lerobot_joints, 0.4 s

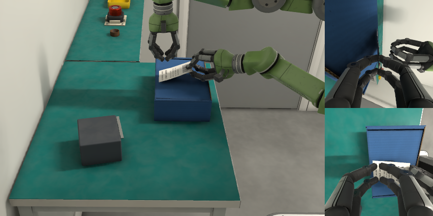R joints 9 25 56 19 132 130 -56, 613 -281 148, -5 0 -100, -100 0 5, 3, tips 18 -11 144, 18 8 145, -18 9 144, -18 -9 144. L joints -56 -2 30 64 -44 -39 -106, 523 -259 123, 84 -45 -30, 31 -5 95, 0, tips 18 4 146, 18 -6 146, -18 -6 147, -18 3 144. Torso joints 737. Base. Camera 637 880 749, -1 -82 -57, -100 0 2
{"right_j1.pos": 8.6, "right_j2.pos": 25.2, "right_j3.pos": 55.8, "right_j4.pos": 19.5, "right_j5.pos": 132.3, "right_j6.pos": 130.0, "right_j7.pos": -55.6, "right_grip.pos": 2, "right_thumb_x.pos": 18.3, "right_thumb_y.pos": -10.6, "right_thumb_z.pos": 144.3, "right_index_x.pos": 18.4, "right_index_y.pos": 7.9, "right_index_z.pos": 145.1, "right_middle_x.pos": -18.4, "right_middle_y.pos": 8.6, "right_middle_z.pos": 144.4, "right_ring_x.pos": -18.4, "right_ring_y.pos": -8.5, "right_ring_z.pos": 144.4, "left_j1.pos": -56.2, "left_j2.pos": -1.8, "left_j3.pos": 30.1, "left_j4.pos": 63.8, "left_j5.pos": -43.9, "left_j6.pos": -39.1, "left_j7.pos": -106.2, "left_grip.pos": 0, "left_thumb_x.pos": 18.2, "left_thumb_y.pos": 4.1, "left_thumb_z.pos": 145.9, "left_index_x.pos": 18.4, "left_index_y.pos": -5.9, "left_index_z.pos": 145.7, "left_middle_x.pos": -18.4, "left_middle_y.pos": -5.7, "left_middle_z.pos": 147.0, "left_ring_x.pos": -18.4, "left_ring_y.pos": 3.1, "left_ring_z.pos": 143.6, "t1.pos": 737.1, "forward.pos": 0.0, "left.pos": 0.0, "turn_left.pos": 0.0}

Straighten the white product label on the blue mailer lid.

{"right_j1.pos": 6.1, "right_j2.pos": 24.1, "right_j3.pos": 50.3, "right_j4.pos": 23.0, "right_j5.pos": 135.9, "right_j6.pos": 124.9, "right_j7.pos": -49.7, "right_grip.pos": 0, "right_thumb_x.pos": 18.3, "right_thumb_y.pos": 9.8, "right_thumb_z.pos": 134.2, "right_index_x.pos": 18.4, "right_index_y.pos": -19.6, "right_index_z.pos": 127.9, "right_middle_x.pos": -18.4, "right_middle_y.pos": -19.2, "right_middle_z.pos": 127.6, "right_ring_x.pos": -18.4, "right_ring_y.pos": 19.3, "right_ring_z.pos": 127.5, "left_j1.pos": -55.4, "left_j2.pos": -3.4, "left_j3.pos": 34.7, "left_j4.pos": 62.1, "left_j5.pos": -30.3, "left_j6.pos": -42.7, "left_j7.pos": -113.1, "left_grip.pos": 0, "left_thumb_x.pos": 17.8, "left_thumb_y.pos": -16.9, "left_thumb_z.pos": 132.9, "left_index_x.pos": 19.4, "left_index_y.pos": 24.0, "left_index_z.pos": 126.8, "left_middle_x.pos": -18.4, "left_middle_y.pos": 26.8, "left_middle_z.pos": 125.1, "left_ring_x.pos": -18.4, "left_ring_y.pos": -22.2, "left_ring_z.pos": 127.6, "t1.pos": 737.1, "forward.pos": 0.1, "left.pos": -0.1, "turn_left.pos": 0.0}
